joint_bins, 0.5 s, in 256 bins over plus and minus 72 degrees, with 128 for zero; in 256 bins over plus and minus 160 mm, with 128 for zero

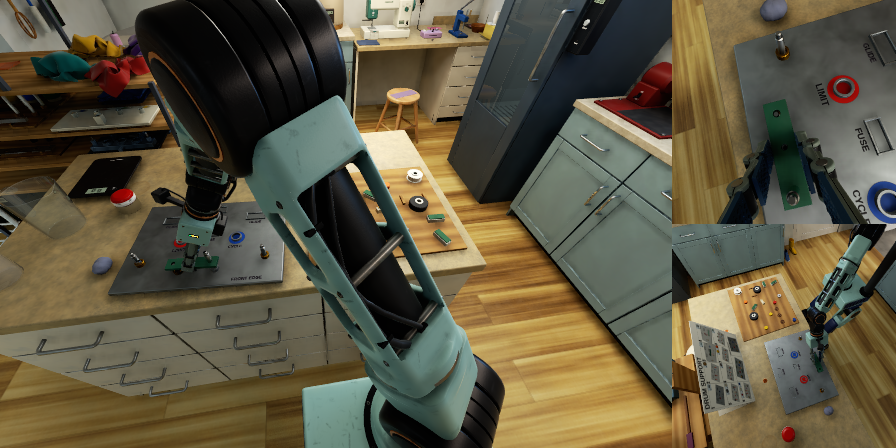R joints -46 31 -12 106 51 36 90, 421 415 69, 3 47 -88, 100 -7 0, 29. Torso joints 337. Base. Camera -2 123 611, 66 -10 -74, -15 -99 0

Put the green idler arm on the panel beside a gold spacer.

130 130 130 129 131 126 125 39 128 128 128 128
